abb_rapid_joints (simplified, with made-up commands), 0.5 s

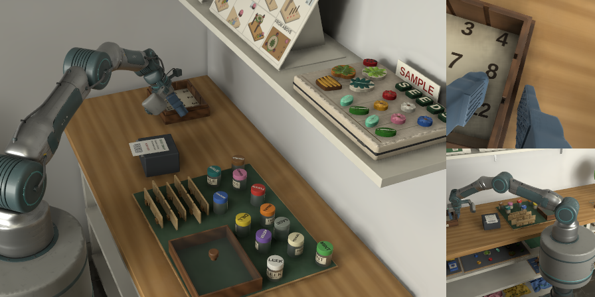R joints -9 68 50 -32 45 -112, 863 35 46, 39 -32 -86, -64 -77 -1, 36. Torso joints 180. Base. Camera -811 -1006 1201, 74 39 -56, 47 -88 1
MoveAbsJ [-8.8,67.5,50.4,-31.9,45.0,-111.6], v10, fine, tool0;
g_MoveTo 36.5;
Set_torso [179.6];
Set_base [0.0,0.0,0.0];

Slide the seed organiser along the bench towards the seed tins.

MoveAbsJ [-9.0,69.8,48.7,-32.3,44.5,-111.0], v40, fine, tool0;
g_MoveTo 0.5;
Set_base [0.2,0.1,0.0];
